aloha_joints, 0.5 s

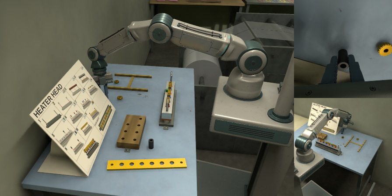R joints -10 69 -14 54 26 69 42, 708 89 34, -15 19 -97, -76 -64 0, 20. Torso joints 549. Base. Camera 162 1023 702, 27 -80 -54, -95 -32 -1
[-0.172, 1.205, -0.240, 0.937, 0.457, 1.200, 0.729, 0.18, 0.549, 0.000, 0.000, 0.000]

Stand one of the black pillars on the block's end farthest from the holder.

[-0.167, 0.995, -0.247, 1.228, 0.441, 1.136, 0.655, 0.00, 0.549, 0.000, 0.000, 0.000]
